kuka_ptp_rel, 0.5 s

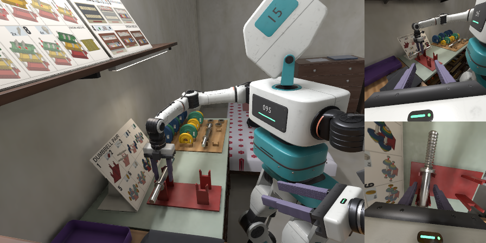R joints 88 24 -91 71 89 -88 -13, 560 -142 96, 0 0 -100, -87 49 0, 54. L joints 80 116 -86 123 -16 60 -87, 325 285 285, 36 -88 -30, -93 -38 0, 64. Torso joints 352. Base. Camera 638 640 695, -22 -89 -40, -96 28 -10

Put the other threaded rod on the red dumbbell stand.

R: PTP_REL {A1 5.49, A2 9.99, A3 0.50, A4 12.88, A5 3.92, A6 -4.04, A7 2.90}
L: PTP_REL {A1 -0.01, A2 0.00, A3 -0.03, A4 0.06, A5 -0.03, A6 -0.08, A7 -0.03}
